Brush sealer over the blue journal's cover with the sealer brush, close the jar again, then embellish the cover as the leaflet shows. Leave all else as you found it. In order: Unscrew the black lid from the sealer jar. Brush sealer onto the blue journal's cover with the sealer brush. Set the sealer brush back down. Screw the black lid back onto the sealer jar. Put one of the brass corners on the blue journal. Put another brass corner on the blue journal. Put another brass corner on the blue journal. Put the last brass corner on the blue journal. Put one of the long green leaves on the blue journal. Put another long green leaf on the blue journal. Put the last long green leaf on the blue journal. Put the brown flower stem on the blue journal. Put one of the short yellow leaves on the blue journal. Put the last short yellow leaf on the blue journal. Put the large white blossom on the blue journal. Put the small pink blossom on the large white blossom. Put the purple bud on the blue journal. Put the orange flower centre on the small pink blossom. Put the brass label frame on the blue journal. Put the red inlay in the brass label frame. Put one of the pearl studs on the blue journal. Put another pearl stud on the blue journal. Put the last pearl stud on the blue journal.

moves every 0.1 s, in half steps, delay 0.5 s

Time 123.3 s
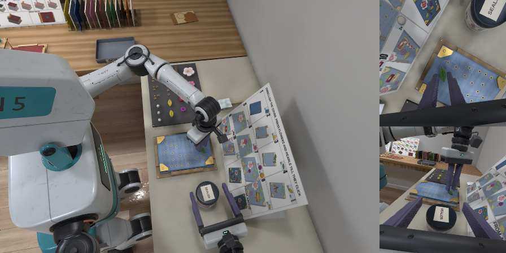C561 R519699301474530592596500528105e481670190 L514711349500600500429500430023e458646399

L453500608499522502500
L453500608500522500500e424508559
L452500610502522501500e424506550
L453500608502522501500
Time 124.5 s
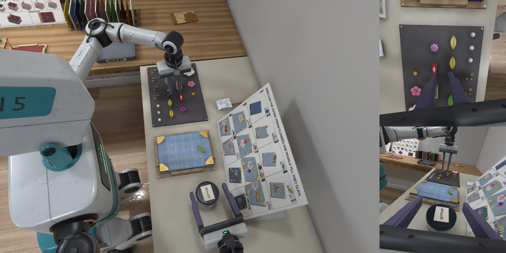C561 R519699301474530591596500528105e481670190 L485710420500600500404500472030e412654438

L497528507
hold
hold
hold
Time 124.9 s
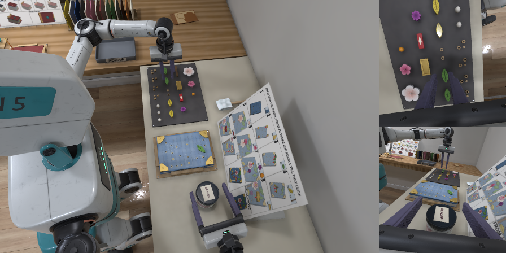C561 R519699301474531591596500528105e481670190 L477713437500600500401500483030e403656441

hold
L499508497500498500500
L497516497500496500500
L498518499
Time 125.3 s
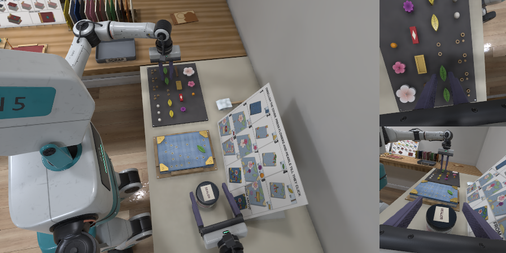C561 R519699301474531591596500528105e481670190 L477717438500600500401500485030e402658441

L500514500500498500482
L500510500
hold
hold
hold
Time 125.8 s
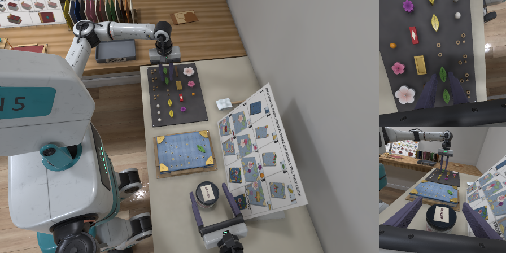C561 R519699301474531591596500528105e481670190 L476719438500600500401500483030e401658441

hold
L500496500500500500494
L500476500
L502456494
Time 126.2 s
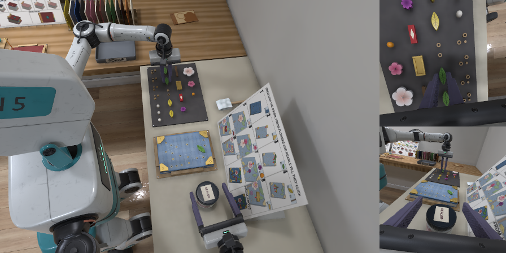C561 R519699301474531591596500528105e481670190 L476721438500600500402500482017e401659441

L512450477
L524458456
L537474429
L549492408500502500500
L553500397e570484478
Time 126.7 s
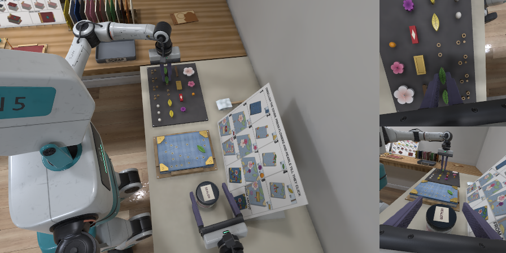C561 R519699301474531591596500528105e481670190 L476716438500600500402500482017e402657441

L554502395e573482473
L553500397e573480466
L553500397
L553500397
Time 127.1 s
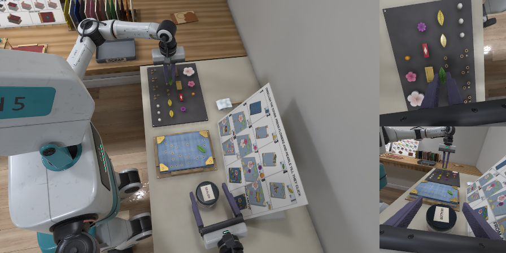C561 R519699301474531591596500528105e481670190 L486710420500600500401500483017e412654439

L553500397
L553500399
L553500397
L555500398
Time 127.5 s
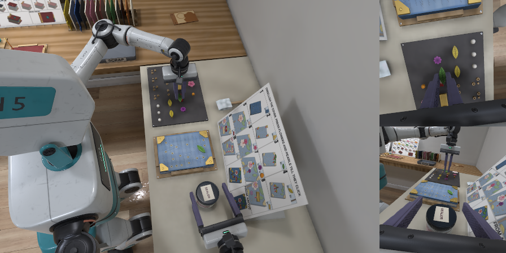C561 R519699301474531591596500528105e481671190 L497710397500600500401500483017e428650431

L555502399500502500500
L548504410
L539508425
L524518454
